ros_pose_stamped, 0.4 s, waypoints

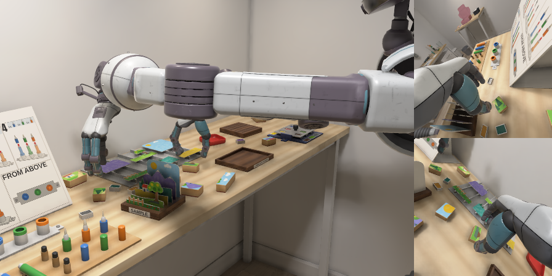R 740 -101 71, 0 -1 -100, 100 6 0, 65, tips 21 15 153, 30 101 155, 6 101 155. L 883 218 117, -1 0 -100, 29 -96 0, 59, tips 21 -19 153, 30 -98 155, 6 -98 154. Base. Camera 150 1229 571, 36 -89 -30, -93 -37 0
right_pose: {position: {x: 0.7403, y: -0.1008, z: 0.0712}, orientation: {x: 0.684, y: 0.730, z: -0.002, w: 0.004}}
right_gripper: {position: 0.0654}
right_thumb: {thumb_x: 0.0214, thumb_y: 0.0151, thumb_z: 0.1533}
right_index: {index_x: 0.0297, index_y: 0.1011, index_z: 0.1546}
right_middle: {middle_x: 0.0059, middle_y: 0.1006, middle_z: 0.1546}
left_pose: {position: {x: 0.8835, y: 0.2179, z: 0.1168}, orientation: {x: 0.989, y: 0.147, z: -0.003, w: 0.000}}
left_gripper: {position: 0.0587}
left_thumb: {thumb_x: 0.0213, thumb_y: -0.0186, thumb_z: 0.1530}
left_index: {index_x: 0.0297, index_y: -0.0976, index_z: 0.1549}
left_middle: {middle_x: 0.0059, middle_y: -0.0977, middle_z: 0.1544}
base: {forward: 0.0000, left: 0.0000, turn_left: 0.000}

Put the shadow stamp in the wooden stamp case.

right_pose: {position: {x: 0.7410, y: -0.1015, z: 0.0709}, orientation: {x: 0.684, y: 0.730, z: 0.000, w: 0.004}}
right_gripper: {position: 0.0658}
right_thumb: {thumb_x: 0.0212, thumb_y: 0.0144, thumb_z: 0.1533}
right_index: {index_x: 0.0297, index_y: 0.1016, index_z: 0.1540}
right_middle: {middle_x: 0.0060, middle_y: 0.1009, middle_z: 0.1546}
left_pose: {position: {x: 0.8996, y: 0.1971, z: 0.0720}, orientation: {x: 0.966, y: 0.258, z: -0.001, w: 0.000}}
left_gripper: {position: 0.0596}
left_thumb: {thumb_x: 0.0213, thumb_y: -0.0177, thumb_z: 0.1532}
left_index: {index_x: 0.0296, index_y: -0.0979, index_z: 0.1549}
left_middle: {middle_x: 0.0059, middle_y: -0.0979, middle_z: 0.1545}
base: {forward: -0.0001, left: -0.0002, turn_left: 0.000}
